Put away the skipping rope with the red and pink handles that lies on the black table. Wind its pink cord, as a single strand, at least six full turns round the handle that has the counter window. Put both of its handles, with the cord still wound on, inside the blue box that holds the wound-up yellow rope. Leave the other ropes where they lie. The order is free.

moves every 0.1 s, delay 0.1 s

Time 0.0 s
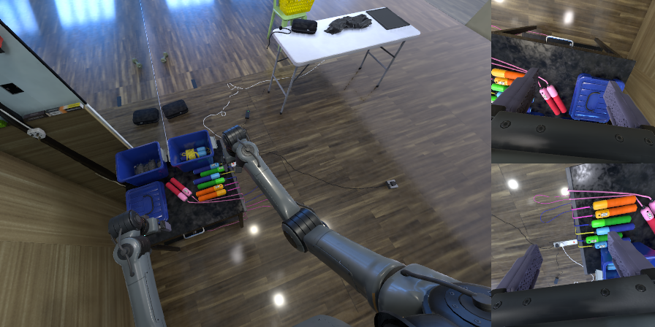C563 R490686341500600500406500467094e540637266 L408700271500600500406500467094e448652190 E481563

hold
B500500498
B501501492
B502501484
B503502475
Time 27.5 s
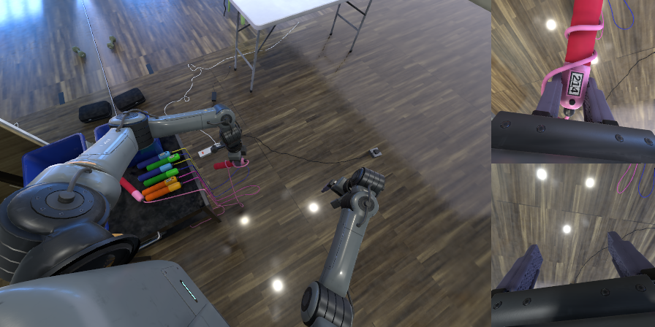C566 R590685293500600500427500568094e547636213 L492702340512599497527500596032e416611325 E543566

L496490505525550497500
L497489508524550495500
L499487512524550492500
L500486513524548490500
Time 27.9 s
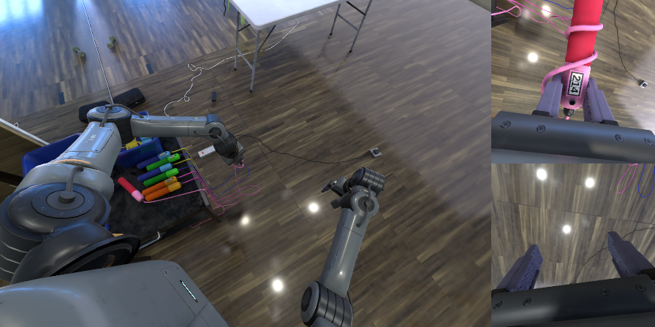C566 R590685293500600500427500568094e547636213 L491697344526594520583467545032e403603325 E543566

L503485514524545486500
L507483515523543482500
L511479515524541475500
L515475513525538467500
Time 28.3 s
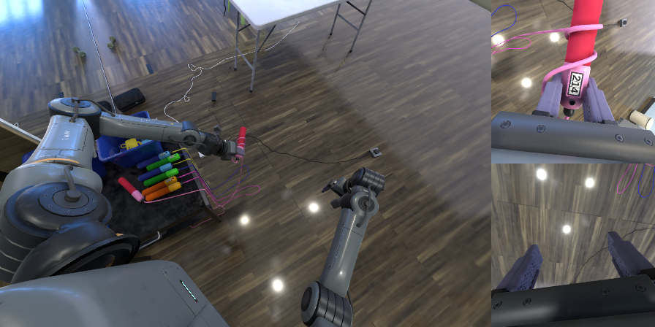C566 R590685293500600500427500568094e547636213 L494690349564574521577442472032e389594322 E543566

L517469504519533460500
L518462494511528457500
L517455486501526456500
L516449478490527457500
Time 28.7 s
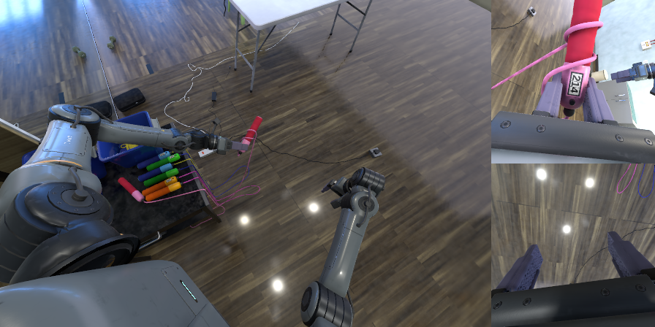C566 R590685293500600500427500568094e547636213 L502674348598519494512421439032e391602319 E543566

L513445472480528460500
L508447469469530466500
L501454472461531474500
L491464481455531483500
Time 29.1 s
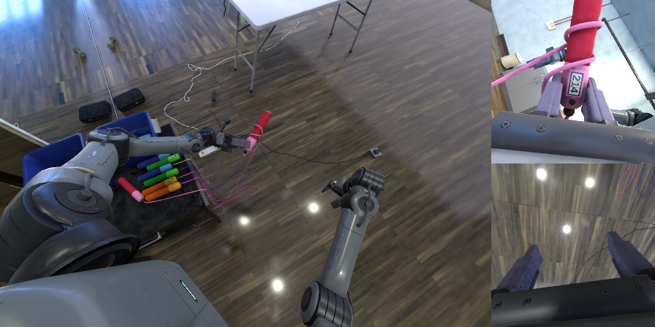C566 R590685293500600500427500568094e547636213 L506651336583460460451414485032e403623311 E543566

L483475492452531491500
L477486503451531498500
L479494509457527502500
L488497507476515502500
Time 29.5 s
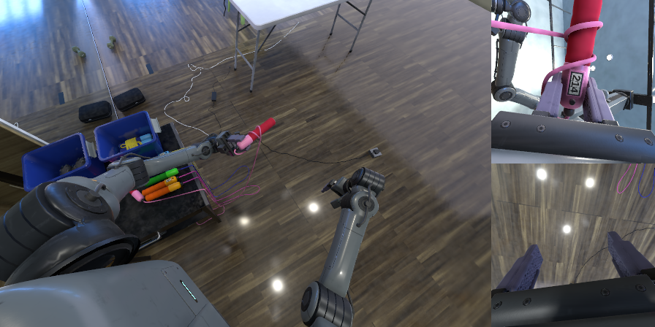C566 R590685293500600500427500568094e547636213 L498644335563429468458434563032e409636298 E543566

hold
L500499501500501500500
hold
L500500500500500500500
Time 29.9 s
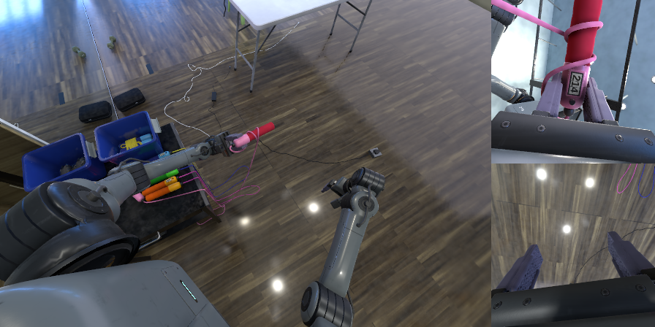C566 R590685293500600500427500568094e547636213 L497644336562428469462438568032e409636297 E543566

hold
hold
hold
hold
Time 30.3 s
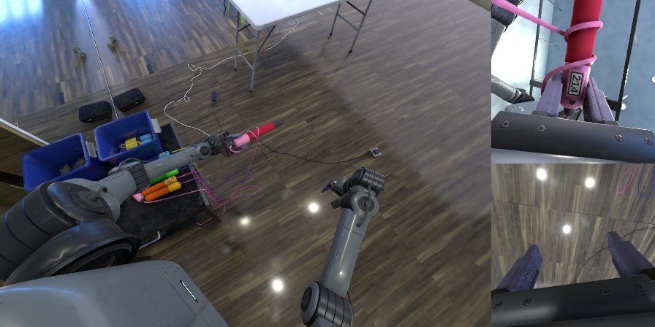C566 R590685293500600500427500568094e547636213 L497644336563428470461438568032e409636297 E543566

L500500500
hold
hold
hold
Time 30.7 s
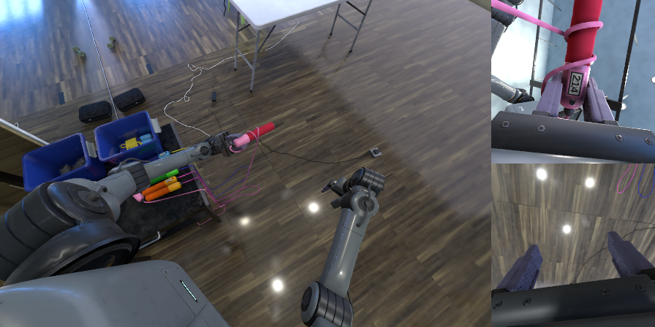C566 R590685293500600500427500568094e547636213 L497644336563428470461438568032e409636297 E543566

hold
hold
hold
hold
